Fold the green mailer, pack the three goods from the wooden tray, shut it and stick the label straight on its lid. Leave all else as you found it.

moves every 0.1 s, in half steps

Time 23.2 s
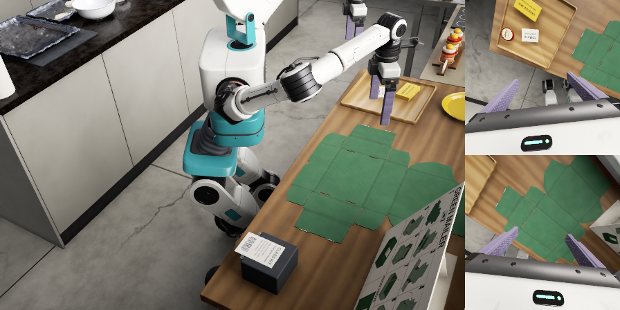C539 R593699535500600500496500400128e528648500 L597699640500600500496500400128e550646697

B509499425
B509499428
B508500431
B507500436
L500500502 B507499442
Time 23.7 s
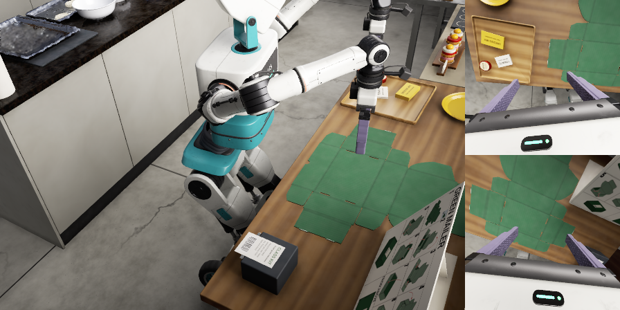C539 R573699505500600500469500405128e501648489 L606699605500600500468500405128e576646672

B506499448
L502500500 B505500455
R500500502 B504500462
B504500469
L500500502 B503500476
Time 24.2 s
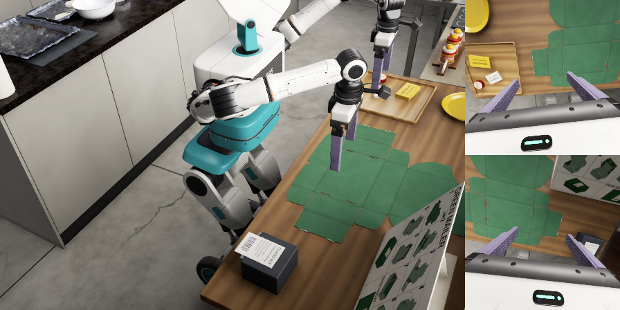C539 R558699490500600500453500412128e484648486 L607699583500600500453500412128e589646654

R502500500 B502500484
L500500502500498500500 B501500493
R502500502
hold
hold
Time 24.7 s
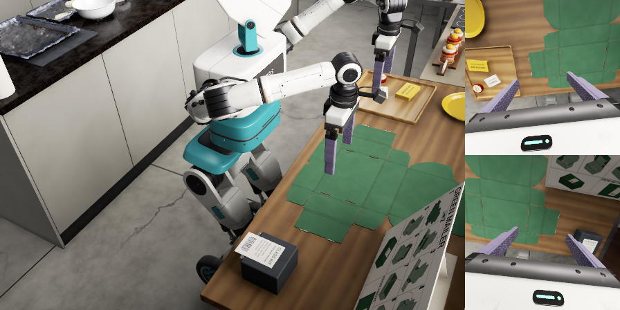C539 R555699487500600500451500413128e482648486 L606699579500600500451500413128e590646651

hold
R500502500 L500502500
R500512500e500512500 L500512500e500512500
R500528500e500528500 L500528500e500528500
R500536500e500536500 L500536500e500536500
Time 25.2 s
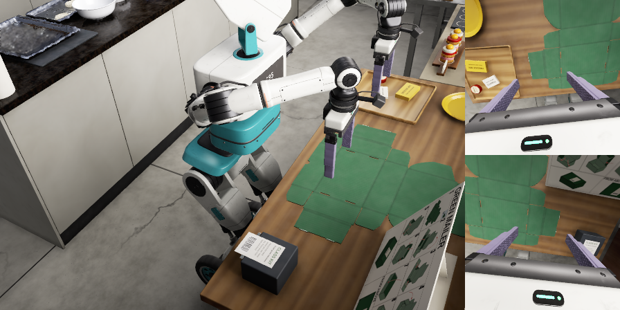C539 R555704487500600500451500413128e482651486 L606704579500600500451500413128e591649651

R500528500e500530500 L500528500e500530500
R500514500e500516500 L500514500e500516500
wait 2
R500500500 L500500500
hold
R500502500500500500460 L500502500500500500460
R504514496500500500460 L506514497500500500460
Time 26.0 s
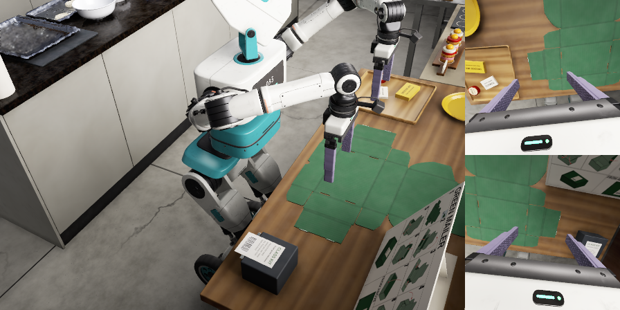C539 R555707487500600500451500413128e482655486 L606707579500600500451500413128e591653651

R513530489500500500460 L515530492500500500460
R522550482 L526550483
R529566477500502500460 L533566477500502500500
R531576475500502500460 L535574476
R531576473500500500460 L537576476e515528477
